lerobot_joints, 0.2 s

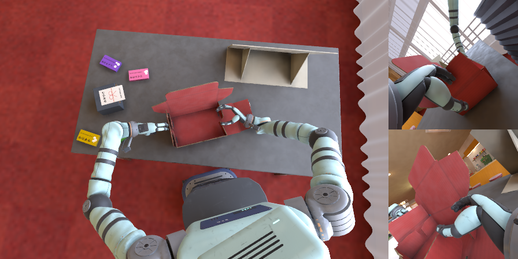R joints 39 42 -88 67 34 60 74, 438 -108 855, -4 100 -7, 99 5 13, 51, tips 22 12 104, 18 75 105, 7 76 105. L joints 33 44 -39 73 143 -79 -68, 445 171 891, -2 -45 -89, 3 89 -45, 56, tips 12 -5 105, 18 -73 105, 3 -73 105. Torso joints 334. Base. Camera 199 66 1886, 21 -4 -98, -27 -96 -2
{"right_j1.pos": 39.1, "right_j2.pos": 41.8, "right_j3.pos": -88.4, "right_j4.pos": 66.5, "right_j5.pos": 34.3, "right_j6.pos": 59.7, "right_j7.pos": 73.9, "right_grip.pos": 64, "right_thumb_x.pos": 22.5, "right_thumb_y.pos": 11.6, "right_thumb_z.pos": 104.1, "right_index_x.pos": 18.0, "right_index_y.pos": 74.9, "right_index_z.pos": 105.5, "right_middle_x.pos": 7.3, "right_middle_y.pos": 76.3, "right_middle_z.pos": 104.8, "left_j1.pos": 33.4, "left_j2.pos": 44.2, "left_j3.pos": -38.5, "left_j4.pos": 73.1, "left_j5.pos": 142.8, "left_j6.pos": -79.3, "left_j7.pos": -68.1, "left_grip.pos": 69, "left_thumb_x.pos": 12.4, "left_thumb_y.pos": -5.1, "left_thumb_z.pos": 104.8, "left_index_x.pos": 17.7, "left_index_y.pos": -73.4, "left_index_z.pos": 105.4, "left_middle_x.pos": 3.4, "left_middle_y.pos": -73.0, "left_middle_z.pos": 105.1, "t1.pos": 333.6, "forward.pos": 0.0, "left.pos": 0.0, "turn_left.pos": 0.0}

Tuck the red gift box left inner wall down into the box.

{"right_j1.pos": 39.2, "right_j2.pos": 41.0, "right_j3.pos": -89.0, "right_j4.pos": 65.1, "right_j5.pos": 34.0, "right_j6.pos": 59.9, "right_j7.pos": 74.7, "right_grip.pos": 73, "right_thumb_x.pos": 13.1, "right_thumb_y.pos": 4.2, "right_thumb_z.pos": 104.1, "right_index_x.pos": 17.7, "right_index_y.pos": 74.6, "right_index_z.pos": 105.3, "right_middle_x.pos": 3.9, "right_middle_y.pos": 75.1, "right_middle_z.pos": 105.0, "left_j1.pos": 32.7, "left_j2.pos": 38.4, "left_j3.pos": -38.0, "left_j4.pos": 69.8, "left_j5.pos": 142.5, "left_j6.pos": -77.9, "left_j7.pos": -71.3, "left_grip.pos": 73, "left_thumb_x.pos": 12.4, "left_thumb_y.pos": -2.7, "left_thumb_z.pos": 104.8, "left_index_x.pos": 17.7, "left_index_y.pos": -75.9, "left_index_z.pos": 105.4, "left_middle_x.pos": 3.4, "left_middle_y.pos": -76.1, "left_middle_z.pos": 105.1, "t1.pos": 333.1, "forward.pos": -0.1, "left.pos": 0.0, "turn_left.pos": 0.0}
